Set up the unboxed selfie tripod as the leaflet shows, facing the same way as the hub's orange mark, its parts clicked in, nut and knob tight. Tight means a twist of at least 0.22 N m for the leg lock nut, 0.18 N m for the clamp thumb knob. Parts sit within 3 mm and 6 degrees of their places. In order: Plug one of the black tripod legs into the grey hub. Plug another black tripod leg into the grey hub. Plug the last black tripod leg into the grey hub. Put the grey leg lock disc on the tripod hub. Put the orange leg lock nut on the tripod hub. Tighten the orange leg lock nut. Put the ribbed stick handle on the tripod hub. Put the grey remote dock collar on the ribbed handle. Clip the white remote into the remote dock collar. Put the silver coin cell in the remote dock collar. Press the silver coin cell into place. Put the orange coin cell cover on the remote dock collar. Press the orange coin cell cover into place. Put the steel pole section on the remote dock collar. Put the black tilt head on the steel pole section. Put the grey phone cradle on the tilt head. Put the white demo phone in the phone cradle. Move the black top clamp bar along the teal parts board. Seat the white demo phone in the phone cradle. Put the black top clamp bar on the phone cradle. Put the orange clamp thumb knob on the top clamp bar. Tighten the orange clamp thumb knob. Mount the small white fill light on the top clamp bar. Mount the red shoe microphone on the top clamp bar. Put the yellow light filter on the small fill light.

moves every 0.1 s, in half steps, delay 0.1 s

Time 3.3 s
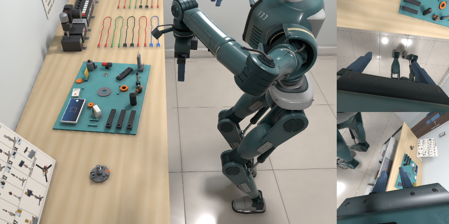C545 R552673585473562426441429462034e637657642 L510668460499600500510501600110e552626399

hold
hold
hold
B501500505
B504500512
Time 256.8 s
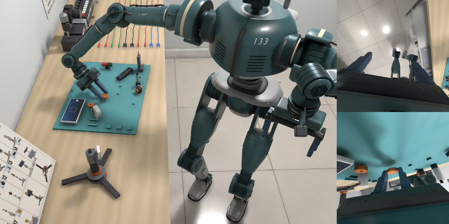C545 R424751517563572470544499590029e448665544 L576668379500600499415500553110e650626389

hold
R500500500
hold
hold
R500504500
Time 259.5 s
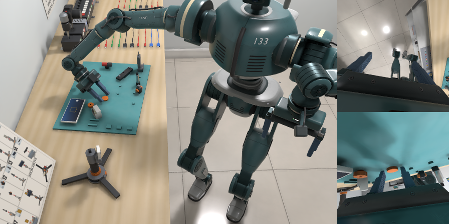C545 R424754517564570470543500590042e448669542 L576668379500600499415501553110e650626389

R498476502511494533500
R498484504516492547500
R496490502519492557500
R496492502523490563500
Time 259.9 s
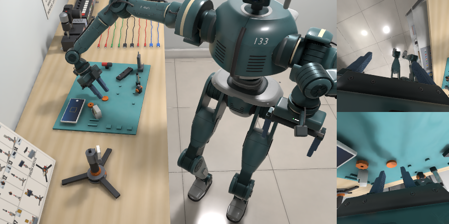C545 R424749517548585478540502592042e452656553 L576668379500600499415501553110e650626389

R494492502523488563500
R494492502525488563500
R494496502523490557500
R494504500518492545500
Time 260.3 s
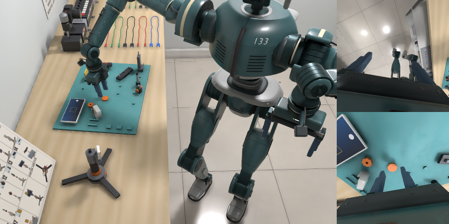C545 R423747518505600497532502595042e458644562 L576668379500600499415501553110e650626389

R496510500513494531500
R498512500507496516500
R498510500
R500506502
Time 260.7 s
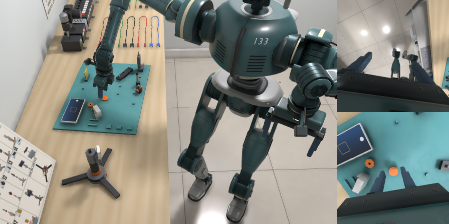C545 R422749517481598506527500596042e458642561 L576668379500600499415501553110e650626389

R500504502
hold
hold
hold
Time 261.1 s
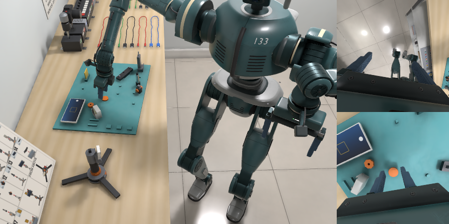C545 R422750518481598506527499596042e458643561 L576668379500600499415500553110e650626389

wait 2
R502502500
R504506498
R506508496
R506510496
R504510498
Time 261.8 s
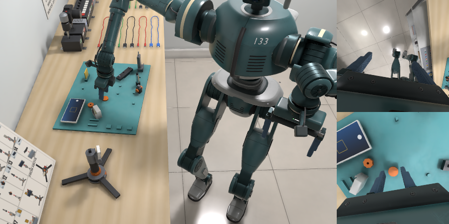C545 R423751517481598506527499596042e458643561 L576668379500600499415500553110e650626389

R504510498
R502510498
R500512500
R498512500
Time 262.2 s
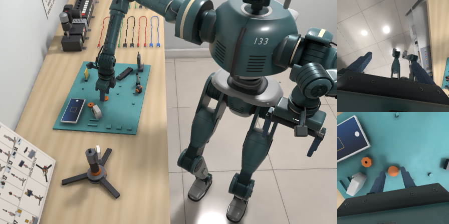C545 R424753517481598506527499596042e457645560 L576668379500600499415500553110e650626389

R500512500
R500510500
R500510500
R500512500
